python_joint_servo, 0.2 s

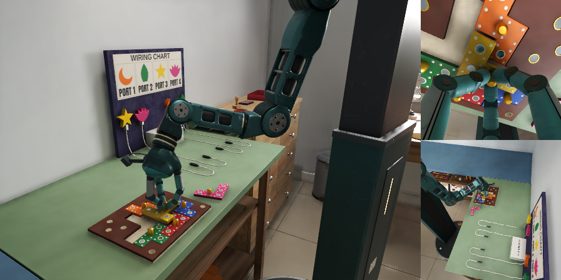R joints -62 11 94 26 -74 139, 235 385 41, 0 0 -100, 22 -98 0, 6, tips 0 -10 152, 10 6 152, -11 6 152. Torso joints 733. Base. Camera -333 734 444, 70 -64 -33, -67 -74 0
arm.servo_j([-1.077, 0.186, 1.644, 0.452, -1.295, 2.423])
arm.gripper.move(0.006)
arm.move_thumb(0.000, -0.010, 0.152)
arm.move_index(0.010, 0.006, 0.152)
arm.move_middle(-0.011, 0.006, 0.152)
torso.move(0.733)
base.move(0.000, 0.000, 0.000)

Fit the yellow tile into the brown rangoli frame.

arm.servo_j([-1.075, 0.196, 1.623, 0.462, -1.296, 2.411])
arm.gripper.move(0.032)
arm.move_thumb(0.000, 0.017, 0.133)
arm.move_index(-0.024, -0.012, 0.122)
arm.move_middle(0.024, -0.014, 0.121)
